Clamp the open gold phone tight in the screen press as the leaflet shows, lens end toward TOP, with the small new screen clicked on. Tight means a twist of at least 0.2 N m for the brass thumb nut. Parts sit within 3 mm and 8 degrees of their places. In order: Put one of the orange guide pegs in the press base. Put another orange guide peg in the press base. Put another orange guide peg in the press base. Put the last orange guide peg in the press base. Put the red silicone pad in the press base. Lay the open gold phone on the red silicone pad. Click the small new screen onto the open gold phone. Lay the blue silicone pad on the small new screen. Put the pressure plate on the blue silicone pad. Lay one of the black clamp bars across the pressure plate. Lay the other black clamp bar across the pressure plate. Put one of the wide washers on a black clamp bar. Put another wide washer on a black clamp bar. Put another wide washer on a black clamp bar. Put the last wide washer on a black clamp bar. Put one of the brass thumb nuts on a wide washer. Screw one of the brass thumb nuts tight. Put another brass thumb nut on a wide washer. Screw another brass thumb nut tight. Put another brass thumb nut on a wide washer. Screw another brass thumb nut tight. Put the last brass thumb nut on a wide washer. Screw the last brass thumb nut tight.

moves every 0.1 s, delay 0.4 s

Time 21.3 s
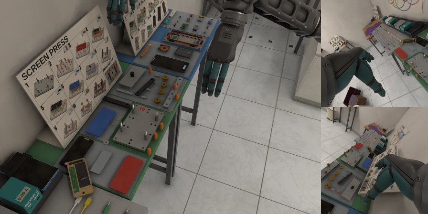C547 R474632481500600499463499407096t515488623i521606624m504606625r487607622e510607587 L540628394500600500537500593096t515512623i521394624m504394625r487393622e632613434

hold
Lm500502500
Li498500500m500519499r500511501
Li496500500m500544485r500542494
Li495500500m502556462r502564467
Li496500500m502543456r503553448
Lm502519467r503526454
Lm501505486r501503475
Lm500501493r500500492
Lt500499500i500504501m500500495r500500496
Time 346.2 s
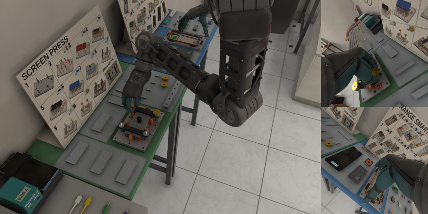C547 R542679527500600500402500521096t515488623i521606624m504606625r487607622e635597478 L481688424500600500544499590022t515473624i524436626m506435625r490460566e555639381

Lt504466487i497517494m500514493r500500497
Lt506455477i496523489m499521488
Lt506457478r500500497
Lt508458478i495524489m498522489r500500497
Li492522490
Lt515462480i492524489m499517491r500500497
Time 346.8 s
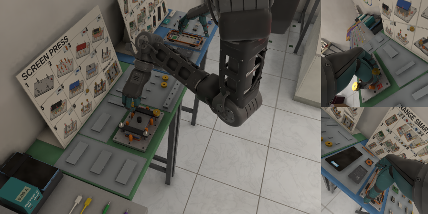C547 R542679527500600500402500521096t515488623i521606624m504606625r487607622e635597478 L481688424500600500544500590017t515471624i524439626m506439625r490460565e555639381

hold
L497498503501502500500t516462479i493526488m498515492r500499497
L496498503501519500500e495501476
L496499503501540500500e492499451
L497499502501552501500t518462479i494528487m500514492r500499498e489495436
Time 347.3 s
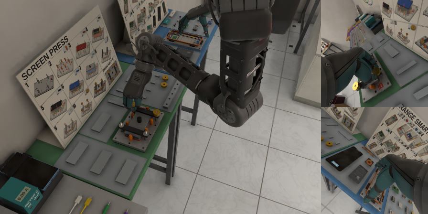C547 R542679527500600500402500521096t515488623i521606624m504606625r487607622e635597478 L482689424501600500544500590009t508466622i527439625m507444623r490460560e555639381

L498499502501555501500t517460478m501512493
L498499503501555500500i495529486m500510494r500499499
L498499504501556500500t513461479i494529486r500499500e469479435
L499499505501556500500t512462480m499508496e460473438
L500499505502555500500t513463481m501504498e455468444
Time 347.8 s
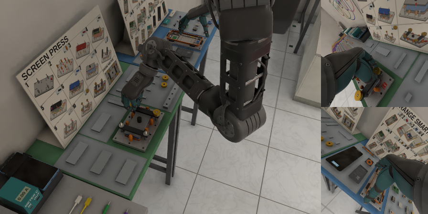C547 R542679527500600500402500521096t515488623i521606624m504606625r487607622e635597478 L482688423501600499578500562010t510467623i524438626m505446623r490459557e553638364

L501499505502555499500m501503499e451464453
L502499505502555499500e447462462
L504499505501554499500t511464481
L505500505501552499500t511465482i495530486m500503499
L505500504501548499500
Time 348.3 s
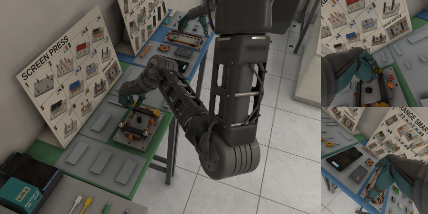C547 R542679527500600500402500521096t515488623i521606624m504606625r487607622e635597478 L481688423500600498596500470009t514467623i525437626m505449622r490457556e537626332

L505499503501543499500
L505499503501538499500t508465482i497531486m500500499
L506499502501525498500t505464481m500499500
L506499501501511498500
Lt504463480i496532484m500499501
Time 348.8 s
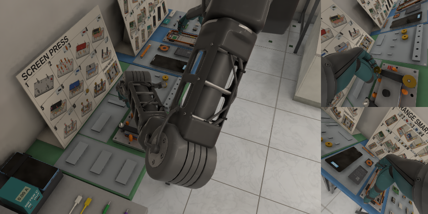C547 R541679527500600500402500521096t515488623i521606624m504606625r487607622e635597478 L479688423499600499535499406010t517467624i522435626m505450622r490457556e511608320

L506499501500501499500
Lt505469486i496527489
L506499501t503488496i498511497
Lt501501500i500499500m500499500
Lt501503500i501497500m500497500
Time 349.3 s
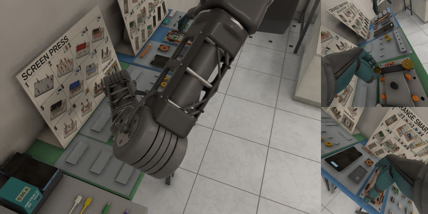C547 R541679527500600500402500521096t515488623i521606624m504606625r487607622e635597478 L479688424499600500499500400009t517467623i524435627m505450622r490457556e500602322

Lt501505500i500495500m500495500
Lt500509500i500492499m500483502r500501504
Li500495499m501479503r500502506
Lt499504501i500500499m502478504r500503507
L502501500500499500500t499501501m501490502r500501505
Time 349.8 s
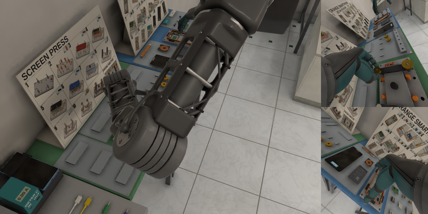C547 R541679527500600500402500521096t515488623i521606624m504606625r487607622e635597478 L479688424499600500499500400013t516469624i524433627m505449622r490457556e500602322

L500500500499487500500i500503500m500500501r500500504
L502500500499472499500m500505500
L503500500500463499500r500500502
L502499500500457500500
L500499501500452501500
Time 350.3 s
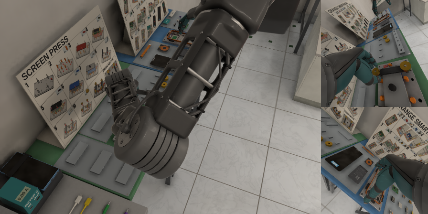C547 R542679527500600500402500521096t515488623i521606624m504606625r487607622e635597478 L481688424500600500499500400035t516477624i524428626m507425625r490460563e500602322

L500500501500447501500
L499500500499445501500
L498499499499444500500e552539539
L499499500499444500500
L499501500499443501500e541533558
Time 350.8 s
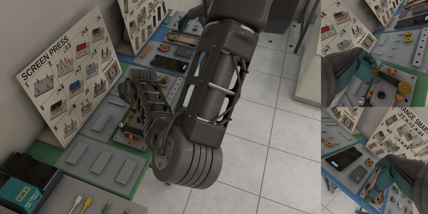C547 R542679527500600500402500521096t515488623i521606624m504606625r487607622e635597478 L482688424501600500559499419032t515477625i524430626m507430625r490460566e518613321

L500502501499445500500t500496500i500505500m500503500
L500501501499462500500t500495500i500506500m500505500
L500500500499483500500t500495500i500507500
Lt499495500i500507500m500505500
L500500499t499495500i500507500m500505500
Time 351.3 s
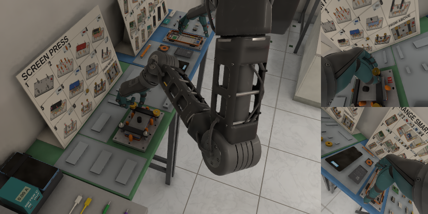C547 R542679527500600500402500521096t515488623i521606624m504606625r487607622e635597478 L481688424501600500600499505032t515477625i524430626m507430625r490460566e544632342

L501500501499500500500t499500499i500502499m500505500
Lt500494498i499505498m500502499
L501501500t502477492i498513495m499509495r500500498
Lt504462483i496521492m499517491r500500497
Lt506456477i495525489m499521489
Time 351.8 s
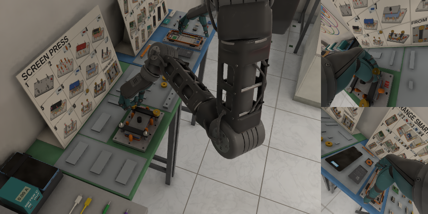C547 R542679527500600500402500521096t515488623i521606624m504606625r487607622e635597478 L481688424501600500593499538020t515472625i524438626m507436625r490460566e549636354

Lr500500497
Lt505458478r500500497
Lt505457477i491520491
Lt506457477m494521489r500500497
hold
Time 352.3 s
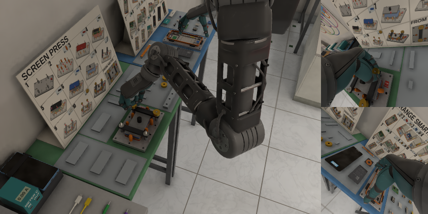C547 R542679527500600500402500521096t515488623i521606624m504606625r487607622e635597478 L481688424501600500592500538016t516469624i525440626m508437625r490460564e549636354

hold
Lt509462482i500520492m494520490r500499498
Lt504483495i501509497m498508497r500500499
Lt499501500i500499500m502500500r500500501
Lt498503500i497497500m505498500
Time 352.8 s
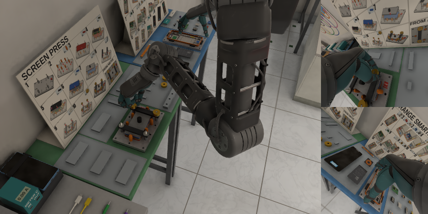C547 R541679528500600500402500521096t515488623i521606624m504606625r487607622e635597478 L481688425500600500593500538016t512470624i520441625m511437624r490460559e549636354

Lt498505500i498496500m502496500
Lt499508499i500492499m500493499r500500503
Lt501506500i501491499m499496500r500501504
Lt502503500i502494499m498498500r500500505
Lt502499500i502498500r500500504
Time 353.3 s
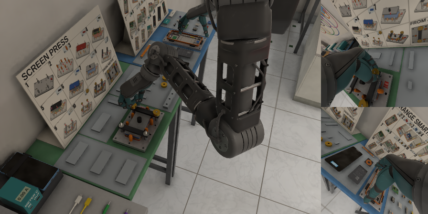C547 R542679527500600500402500521096t515488623i521606624m504606625r487607622e635597478 L481688425501600500593500538020t514472624i521438626m510435625r490459559e549636354

Lm498501500
L500500499t501496500i501502500m498503500
Lt501496500i500504500m498505500r500500501
L500500499
Lt500497500i500504500m500504500
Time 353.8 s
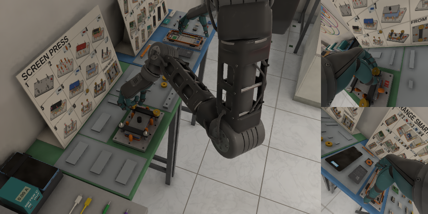C547 R542679527500600500402500521096t515488623i521606624m504606625r487607622e635597478 L481688424501600500593499538033t514478624i523429625m509429625r490460565e549636354

Lt500497500i500504500m500504500
Li500504500m500504500
Lt500497500i500504500m500504500
Lt500496499i500502499m500502499
Lt502478493i498509497m499509496r500500498
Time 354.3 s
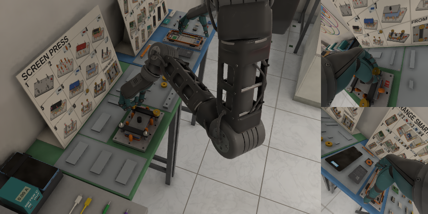C547 R542679527500600500402500521096t515488623i521606624m504606625r487607622e635597478 L481688424501600500592499538023t515473624i524434625m506435625r490460566e549636354

Lt504463483i497517493m499516491r500500497
Lt505459479i497521492m499520490
Li497521491m499518490r500500497
Lt504461480i496522491m499519491r500500497
Lt504461479
Li496523491m500517492r500500497
L499499501500501500500
